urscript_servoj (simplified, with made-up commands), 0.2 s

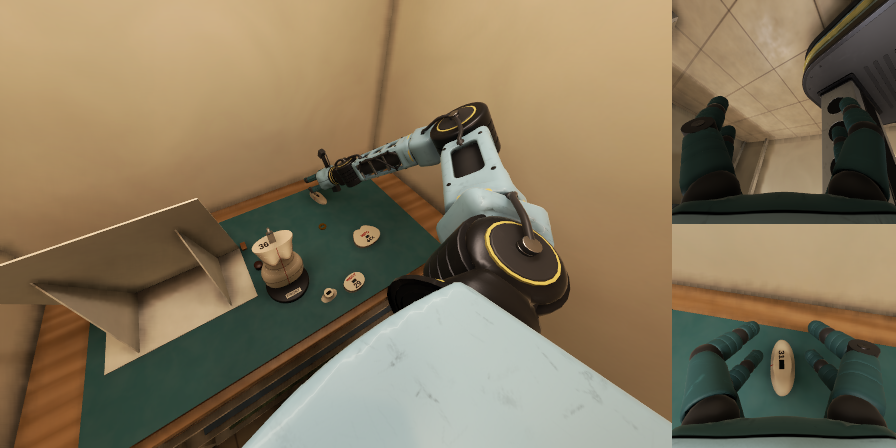R joints 97 67 -137 83 8 -12 -169, 613 -471 943, 79 -5 -61, -6 -100 0, 49, tips 19 -33 131, 19 33 131, -19 32 131, -19 -33 131. L joints -7 20 -82 23 -85 21 -60, -79 289 505, -42 -12 -90, 62 -76 -19, 112, tips 19 66 131, 19 -66 131, -19 -66 131, -19 66 131. Torso joints 783. Base. Head -46 50. Camera 105 -56 1478, 44 -46 -77, -72 -70 0
right: servoj([1.6966, 1.1615, -2.3845, 1.4425, 0.1455, -0.2028, -2.9530])
right: rq_move(142)
right: set_thumb([0.019, -0.033, 0.131])
right: set_index([0.019, 0.033, 0.131])
right: set_middle([-0.019, 0.032, 0.131])
right: set_ring([-0.019, -0.033, 0.131])
left: servoj([-0.1300, 0.3505, -1.4291, 0.4053, -1.4908, 0.3665, -1.0513])
left: rq_move(0)
left: set_thumb([0.019, 0.066, 0.131])
left: set_index([0.019, -0.066, 0.131])
left: set_middle([-0.019, -0.066, 0.131])
left: set_ring([-0.019, 0.066, 0.131])
set_torso([0.783])
set_base([0.000, 0.000, 0.0000])
set_head([-0.7974, 0.8800])

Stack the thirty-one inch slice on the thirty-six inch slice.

right: servoj([1.6871, 1.1614, -2.3753, 1.4367, 0.1386, -0.1984, -2.9479])
right: rq_move(141)
right: set_index([0.019, 0.034, 0.131])
left: servoj([-0.1296, 0.3504, -1.4296, 0.4053, -1.4912, 0.3670, -1.0504])
set_base([0.000, 0.000, -0.0006])
